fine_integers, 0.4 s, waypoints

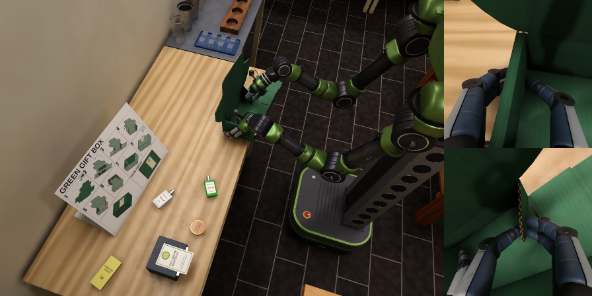R 640 -70 911, 33 -1 -94, -57 -80 -18, 0, tips 0 5 143, 12 20 144, -12 20 144. L 678 121 887, 64 7 -76, -4 -99 -12, 22, tips 0 20 145, 12 -19 147, -12 -18 147. Base. Camera 492 935 2089, 14 -51 -85, -95 -30 3
63985,-7008,91138,-28563,9533,-4873,0,0,472,14259,1151,1956,14408,-1152,1960,14438,67752,12091,88693,-28543,1143,-10391,2158,0,2003,14525,1151,-1903,14704,-1152,-1827,14654,0,0,0

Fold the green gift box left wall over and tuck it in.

63730,-6870,90346,-28556,9545,-4706,0,0,2068,13062,1152,815,14107,-1152,559,14029,67769,12122,89083,-29841,1756,-7980,2121,0,1988,14518,1151,-1935,14717,-1151,-1853,14645,-9,-14,-1
